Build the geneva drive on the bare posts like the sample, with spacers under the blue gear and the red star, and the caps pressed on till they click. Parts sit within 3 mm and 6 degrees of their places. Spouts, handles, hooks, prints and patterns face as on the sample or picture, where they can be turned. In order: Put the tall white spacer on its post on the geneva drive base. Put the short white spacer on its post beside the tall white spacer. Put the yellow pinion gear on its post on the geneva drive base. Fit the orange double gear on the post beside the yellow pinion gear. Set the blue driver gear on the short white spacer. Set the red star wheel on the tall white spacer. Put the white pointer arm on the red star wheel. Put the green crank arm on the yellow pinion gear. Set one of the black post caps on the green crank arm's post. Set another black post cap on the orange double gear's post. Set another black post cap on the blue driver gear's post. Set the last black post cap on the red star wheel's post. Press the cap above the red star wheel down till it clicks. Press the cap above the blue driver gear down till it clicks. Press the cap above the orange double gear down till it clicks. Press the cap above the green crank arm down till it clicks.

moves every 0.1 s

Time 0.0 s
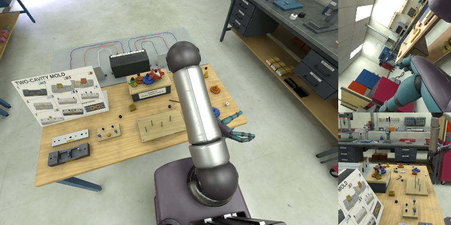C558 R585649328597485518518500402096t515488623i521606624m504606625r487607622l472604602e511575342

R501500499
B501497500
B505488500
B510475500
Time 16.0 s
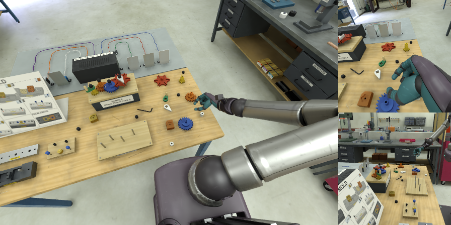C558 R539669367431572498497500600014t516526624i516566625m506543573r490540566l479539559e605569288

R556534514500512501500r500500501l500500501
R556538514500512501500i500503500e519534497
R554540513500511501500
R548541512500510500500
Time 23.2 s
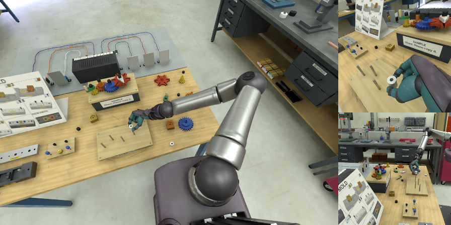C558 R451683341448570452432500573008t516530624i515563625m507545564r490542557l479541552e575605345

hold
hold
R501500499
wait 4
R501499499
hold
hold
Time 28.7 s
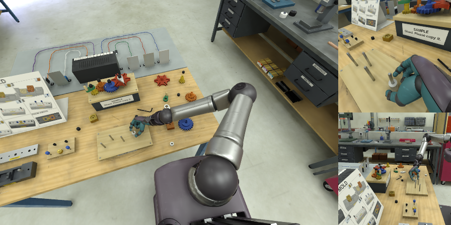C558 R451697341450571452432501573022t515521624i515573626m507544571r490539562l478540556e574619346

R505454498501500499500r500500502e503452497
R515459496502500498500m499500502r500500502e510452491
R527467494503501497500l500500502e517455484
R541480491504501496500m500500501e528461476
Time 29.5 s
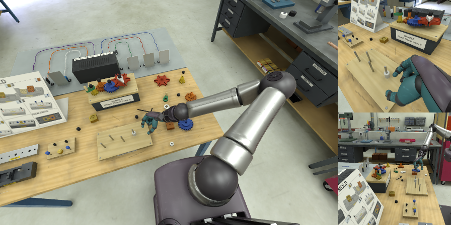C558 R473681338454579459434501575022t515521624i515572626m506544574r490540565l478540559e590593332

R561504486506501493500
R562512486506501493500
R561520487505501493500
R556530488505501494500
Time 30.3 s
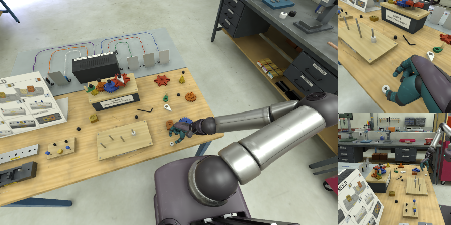C558 R508696331463588469436500577022t515521624i515572626m506544574r490540566l479539560e608592309

R504514499501500499500
R501506499
hold
hold
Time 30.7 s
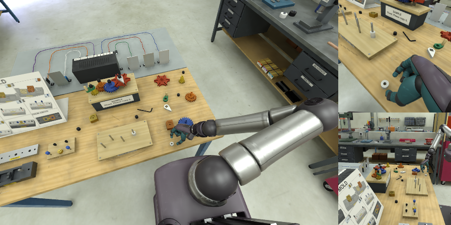C558 R509700331464588470436500577022t515521624i515572626m506544574r490540566l479539560e609596308

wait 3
R499500500
hold
hold
R497501498500499500500
R495504497500497500500
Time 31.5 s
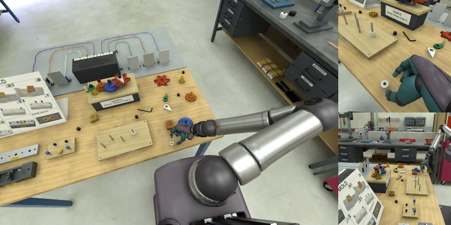C558 R509700331464588470436500577022t515521624i515572626m506544574r490540566l479539560e609596308

R493508495500496500500
R492512494500495500500
R491514493500496500500
R492513493
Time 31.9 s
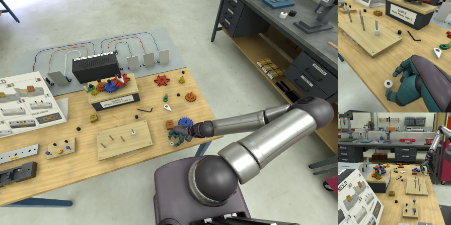C558 R506704330466588468432500573022t515521624i515572626m506544574r490540566l479539560e608600312

R495510495
R497506497
R499503498
hold
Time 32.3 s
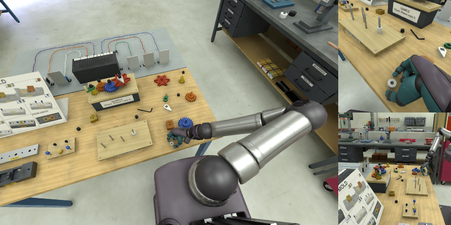C558 R505706328466588468431500573022t515521624i515572626m506544574r490540566l479539560e608605312

hold
hold
Rt500505500i500494500
hold
Ri500493499
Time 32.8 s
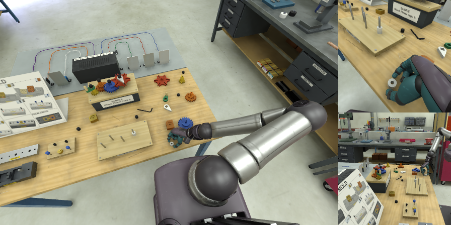C558 R505707328466588468431500573016t515525624i515568626m507544574r490540566l479539560e609605312

Rt500504500i500493499
Ri500494500
Rt499504500
Rt500501500i500499500
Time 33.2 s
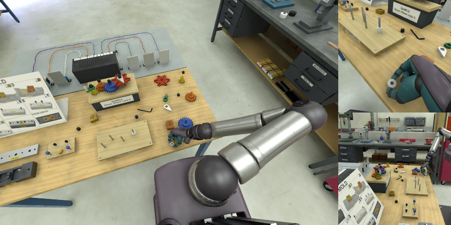C558 R505706328466588468431500573010t515528625i515562626m507544574r490540566l479539560e609605312

Rt500506499i501495498m500500499r500500499l500500499
Rt501511497i502490496m500500497r500500497l500500497
Rt501514496i502487496l501500497
R500498499m500500497r500500497
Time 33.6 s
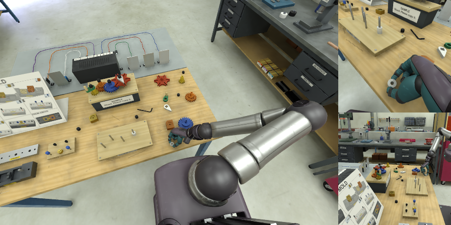C558 R505706328466588468431500573008t515529624i516561625m507544572r490540563l479539557e609605312

R500495499t501514496i502487496m500500497r500500497l501501497
R499487499m500500497
R498476499m500500497r500500497l500500498
R491465500500499500500m500500497r500500497l500500498
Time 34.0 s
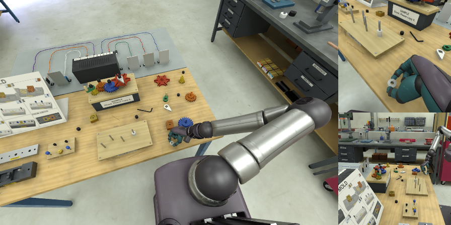C558 R505702328466588468431500573008t515530624i516561625m507544568r491540560l479540554e608601312

R481457500500497500500
R468453501500495500500m500500497r500501498l500501498
R455453501500493500500e463458528
R446460502500492500500m500500497r499501499e457468535
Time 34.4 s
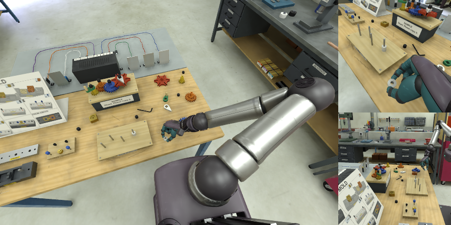C558 R494686329468588466427500569008t515530624i516561625m507544565r491541557l479540552e599585318

R441470502500492500500e454482540
R439482502500492500500m500501498r499501499l500501499e452494544
R439491502500492501500
R439496502500492501500
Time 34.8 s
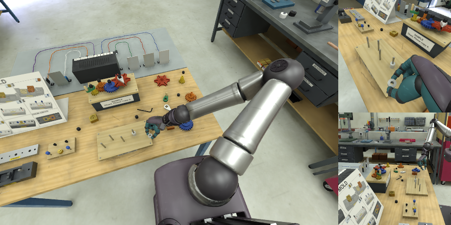C558 R474681330472588463421500561008t515530624i516561625m507545563r490542557l478541551e583581332

R439498502500492501500t502513496r500502499
R439499502500491500500
R439499502501491500500
R441499502501492500500
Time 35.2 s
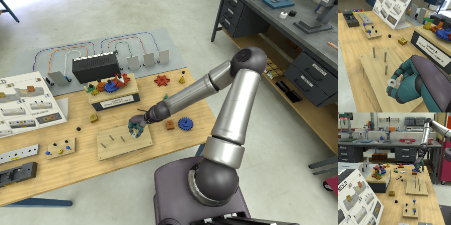C558 R456681330475588460416501554008t516530624i516561625m507545563r490543556l478541551e561579343

R444499502500492501500
R453501502500494501500
R464504501500495500500
R478506501
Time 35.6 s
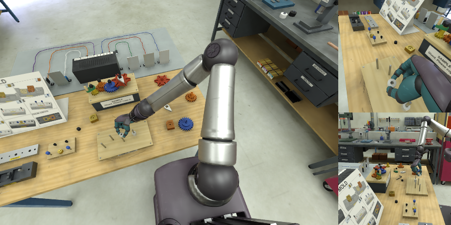C558 R439682331479588458411501546008t516530624i516561625m507545563r490543556l478541551e539575346

R490507500
R497506500
R500503500501500501500
R501501500
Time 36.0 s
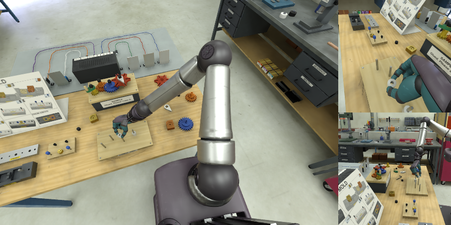C558 R437683331479588458411500546008t516530624i516561625m507545563r490543556l478541551e536577347

hold
hold
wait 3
R502499499
R503499499
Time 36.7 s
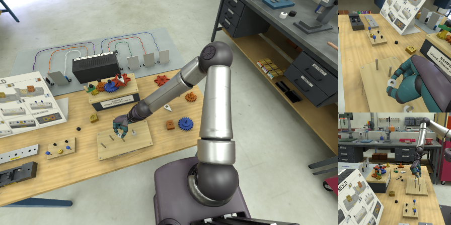C558 R437684331479588458411500546008t516530624i516561625m507545563r490543556l478541551e537578347

hold
hold
R501499499
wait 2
R501500499
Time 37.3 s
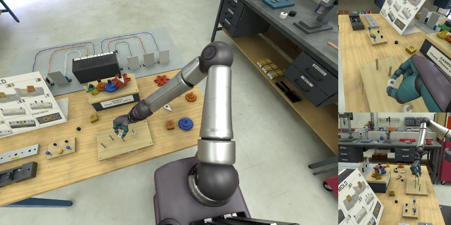C558 R437683331479588458411500546008t516530624i516561625m507545563r490543556l478541551e538578347

R501503499
R501505499
R501506500
R501506500
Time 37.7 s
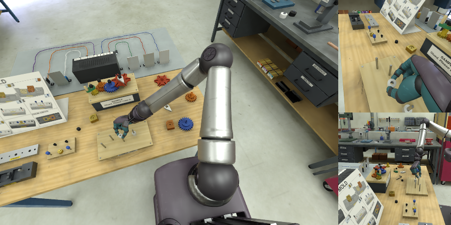C558 R437685331479588458411500546008t516530624i516561625m507545563r490543556l478541551e538580348

R501506499
R501506499
R501506499
R501506499t500513497i502486495
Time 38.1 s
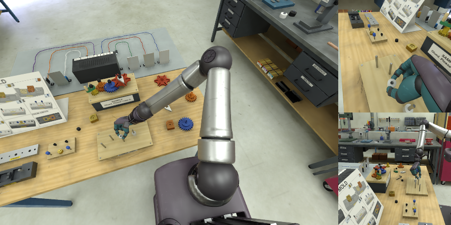C558 R437688331479588458411500546008t516530624i516561625m507545563r490543556l478541551e539583350

R501506499
R501507499
R501507500
R501506500
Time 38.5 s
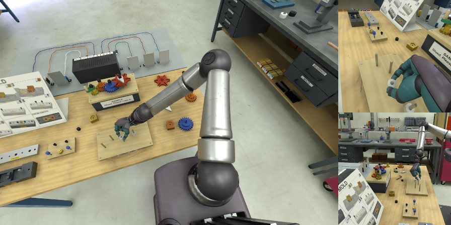C558 R437690331479588458411500546009t515529624i516561625m507545563r490543556l478541551e540587351

R501506499
R501506499
R501506499
R501506499
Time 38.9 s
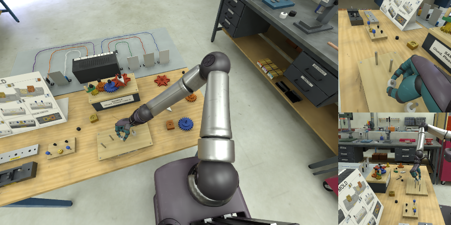C558 R437692331479588458411500546009t515529624i516561625m507545563r490543556l478541551e540590352

R501506499
R501506499e500508502
R501506499e500509502
R501507499e500509502
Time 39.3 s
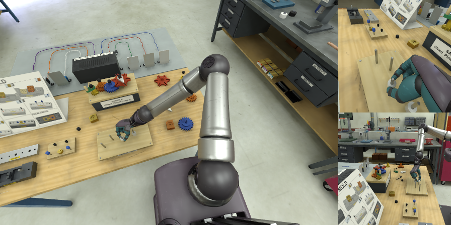C558 R437694331479588458411500546009t515529624i516561625m507545563r490543556l478541551e541593353

R501506499e501510502
R501506499e501509502
R501506499e501509502
R501506499e501509502
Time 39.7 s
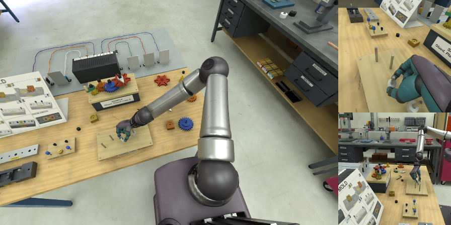C558 R437697331479588458411500546009t515529624i516561625m507545563r490543556l478541551e541596353

R501506500e501509502
R501506500e502509502
R501507500e502509502
R501507499e502509502
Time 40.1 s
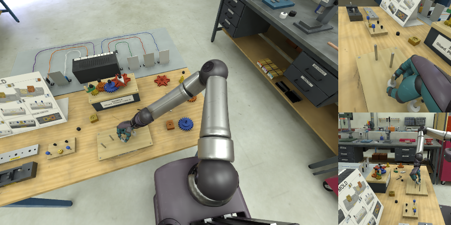C558 R437699331478588458411500546009t515529624i516561625m507545563r490543556l478541551e542599354

R501506499e500508501
R501506499e500508501
R501506499e501508501
R501505499e501507501
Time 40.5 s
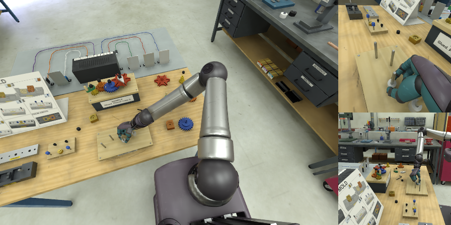C558 R437701331479588458411500546009t515529624i516561625m507545563r490543556l478541551e542602354

Re500504501
Re499502500
Re499501500
Re500501500
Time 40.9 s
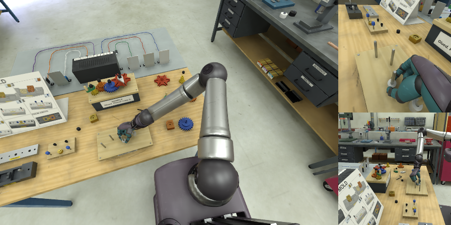C558 R437702331479588458411500546009t515529624i516561625m507545563r490543556l478541551e542603354

Re499501500
Re499500500
Re499500500
Rt502512497i502489497
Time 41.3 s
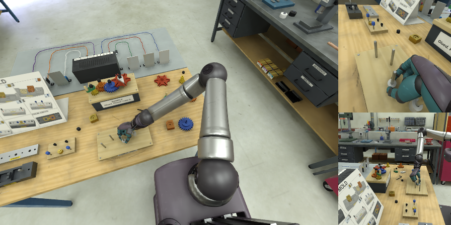C558 R437702331479588458411500546009t515529624i516561625m507545563r490543556l478541551e542603355

Rt501505499i501495499
R501498499t500499500i500501500
Rt499497500i499502500
Rt500495500i500504500
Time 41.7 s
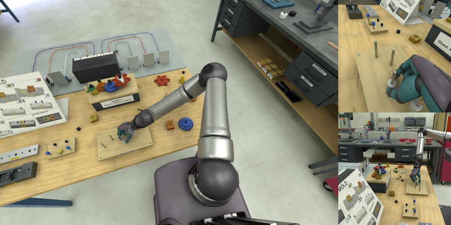C558 R437702331479588459411500546012t515527625i515563625m507545563r490543556l478541551e543603354

R501496500t500491500i500510500m500499504r500498503l500500502
R501492500t500494500r500499503l500499503
R501480499m499499508r500498506l501498506
R501466499m499499507r500500504l501498505
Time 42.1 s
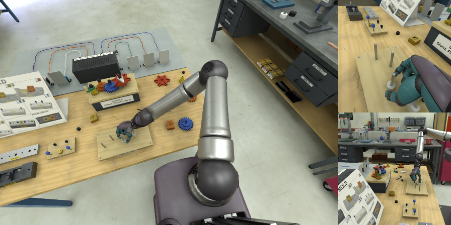C558 R437698331478588458411500546023t515520625i515572625m506544569r490541561l479540556e542600354

R502455501m500500506r500500502l500500503
R506451504499502500500m500500502r500500502l500500502
R516459514499506500500t500501500m500500502r500500502l500500502
R527472525498511501500
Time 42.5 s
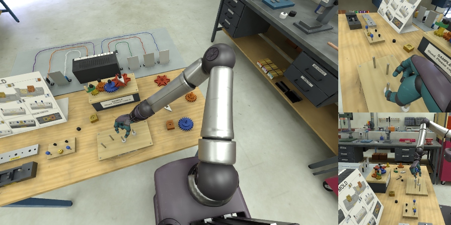C558 R440684334477588459413500549023t515521625i515573625m506543573r490541564l478539559e540580348

R539485536497515502500r500500502
R546494543497517502500
R549498546497519503500r500499501
R550500547497520503500r500499501
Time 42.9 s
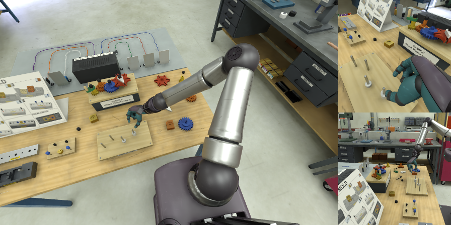C558 R454681348467586461424500565022t515521625i515573625m506543574r490541565l478539559e555578344

R551500548497520503500
R551500548497520503500
R551500548498520503500
R551500548498520503500
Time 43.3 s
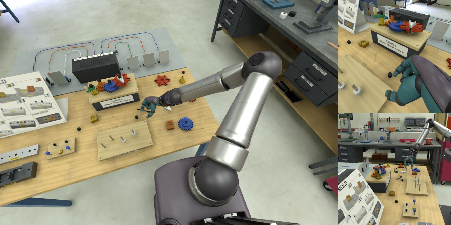C558 R470681365455583468442500581022t515521625i515573625m506543574r490540566l478539559e571580339

R551499548498520503500e528503484
R550500547498520503500e524501485
R550500547499520503500
R550500547499520503500
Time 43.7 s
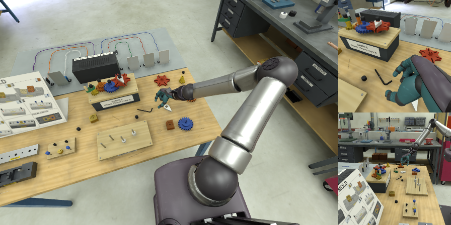C558 R486681382446581478462500592022t515521625i515573625m506543574r490540566l478539559e580581334

R550500547499520503500
R550499547499520504500
R549500547500520504500
R549500547500520504500
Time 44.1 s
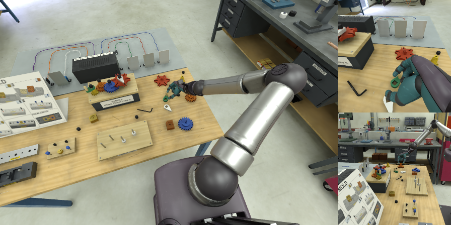C558 R502681399439578490484500599022t515521625i515573625m506543574r490540566l478539559e587584330

R549500547500520504500
R549499547500520503500
R549499547500520503500
R549499546501521503500
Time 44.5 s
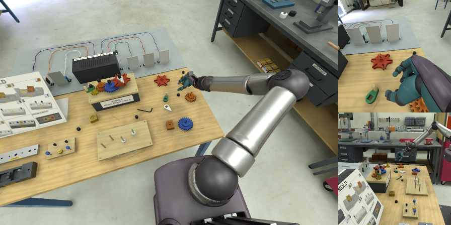C558 R518681415435576504507500600022t515521625i515573625m506543574r490540566l478539559e591588329

R549499546501521504500
R549500546501521504500
R548500546501520504500e510530499
R545501543502518503500e509533500
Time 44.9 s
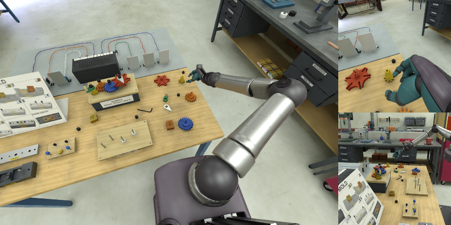C558 R534681432434572520530500595022t515521625i515573625m506543574r490540566l478539559e595597328

R536506535501515503500e509537499
R527513525501511502500e507538500
R515516514501507501500e505534500
R508514507e503525500
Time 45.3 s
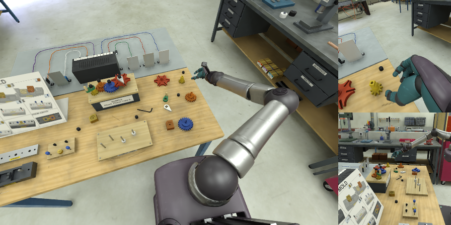C558 R543686440435571529541500591022t515521625i515573625m506543574r490540566l478539559e597608328

Re501515501
R501503500
hold
hold
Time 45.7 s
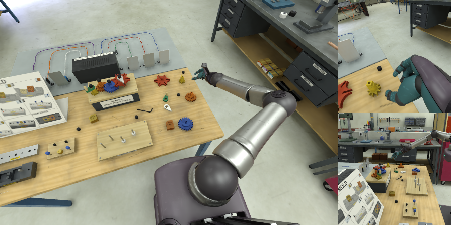C558 R544687441436571530542500591022t515521625i515573625m506543574r490540566l478539559e598611327

hold
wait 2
R497499499
hold
hold
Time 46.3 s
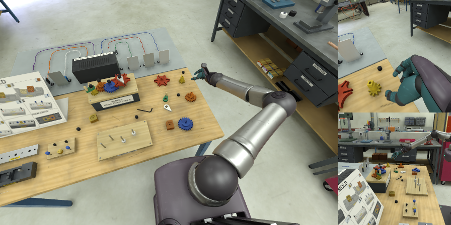C558 R543687441436571530542500591022t515521625i515573625m506543574r490540566l478539559e598612327

hold
hold
R497500497500502500500
R495500496500504500500
R492501493499510500500
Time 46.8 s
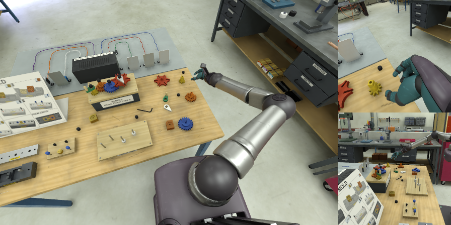C558 R542687440436571531544500590022t515521625i515573625m506543574r490540566l478539559e599616326

R489499492500516500500e507561483
R487498491500521500500e501565484
R487496491501524500500
R486497491501524500500
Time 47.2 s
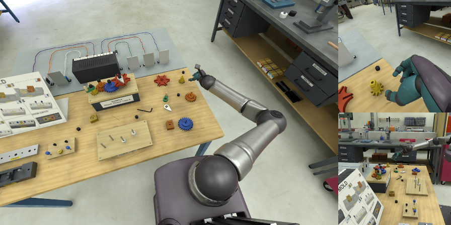C558 R539687438444571542561501579022t515521625i515573625m506543574r490540566l478539559e600635321

R485498490501524499500
R484499490501524499500e480526511
R484499490501524499500
R484499490501524500500e476510521
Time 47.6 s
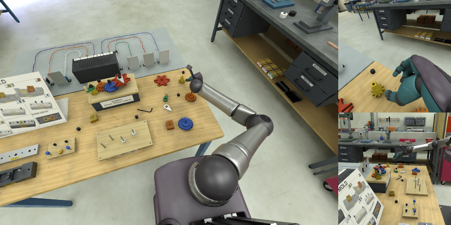C558 R535687436458571557580500559022t515521625i515573625m506543574r490540566l478539559e595645324

R483500490500523500500e475498526
R484504490500523500500e473489530
R485508491500521500500e471488530
R488508493500517499500
